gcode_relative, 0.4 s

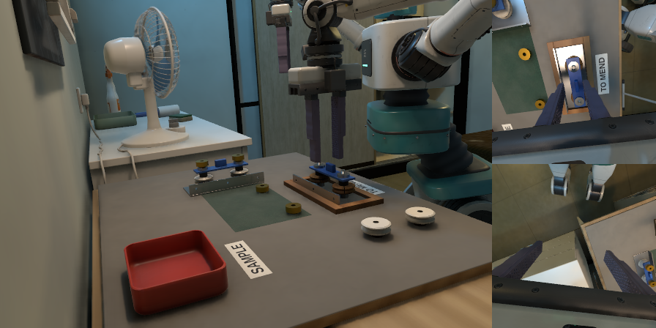R 372 8 254, 0 0 -100, 0 100 0, 128. L 274 427 93, 1 0 -100, -87 -49 -1, 38. Base. Camera 295 1189 273, 17 -95 -24, -98 -16 -8

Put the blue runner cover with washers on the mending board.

T2 G91 G1 X-5.9 Y0.9 Z-19.0 A-0.1 B-0.1 C0.7 S38.0
